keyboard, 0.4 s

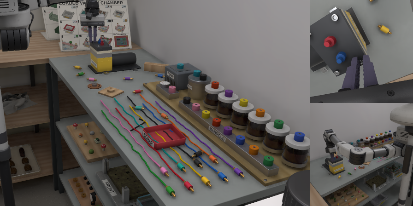R -276 539 1902, 0 100 0, -98 0 -21, 9. Base. Camera 680, 2 41 91, 100 -5 0

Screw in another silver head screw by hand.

> d1 s1 e44 z15
